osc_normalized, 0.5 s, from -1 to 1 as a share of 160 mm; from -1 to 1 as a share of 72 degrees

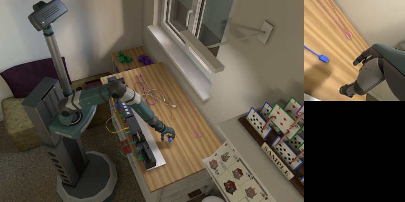R 664 184 908, 9 -18 -98, 85 52 -2, 42, tips 15 7 125, 16 84 125, 6 43 74. Base. Camera 767 -743 2351, -17 64 -75, 96 29 4

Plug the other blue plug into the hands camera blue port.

[0.056, 0.031, -0.389, 0.000, 0.000, 0.000, 0.50, 0.000, 0.028, 0.000, 0.000, -0.043, 0.001, 0.000, 0.000, 0.000, 0.000, 0.000, 0.000]
